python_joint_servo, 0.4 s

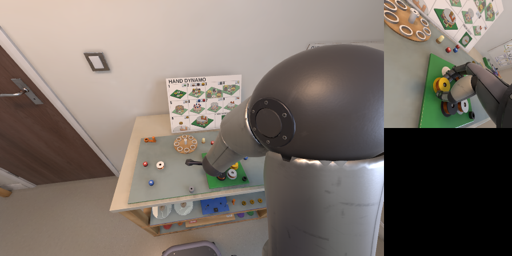R joints 157 -7 11 138 69 26 -26, 408 -143 36, 0 0 -100, 84 -54 0, 30, tips 12 18 104, 20 61 106, 5 61 105, -8 36 47. Torso joints 667. Base. Camera 132 -12 544, 72 -9 -69, -13 -99 0
arm.servo_j([2.733, -0.127, 0.198, 2.414, 1.196, 0.447, -0.457])
arm.gripper.move(0.030)
arm.move_thumb(0.012, 0.018, 0.104)
arm.move_index(0.020, 0.061, 0.106)
arm.move_middle(0.005, 0.061, 0.105)
arm.move_ring(-0.008, 0.036, 0.047)
torso.move(0.667)
base.move(0.000, 0.000, 0.000)

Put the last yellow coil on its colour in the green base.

arm.servo_j([2.733, -0.126, 0.199, 2.414, 1.196, 0.448, -0.456])
arm.gripper.move(0.037)
arm.move_thumb(0.013, 0.014, 0.104)
arm.move_index(0.020, 0.065, 0.106)
arm.move_middle(0.005, 0.065, 0.105)
arm.move_ring(-0.008, 0.035, 0.051)
